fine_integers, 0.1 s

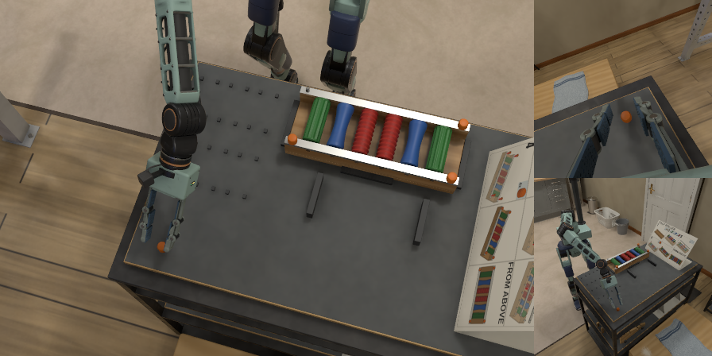R 865 -4 80, 71 -1 -71, -2 -100 0, 43. Camera 1131 452 1485, -32 -19 -93, -39 92 -6
86474,-369,8016,28951,-209,11954,4262

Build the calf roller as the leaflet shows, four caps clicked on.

86474,-357,7618,28951,-212,11955,4263
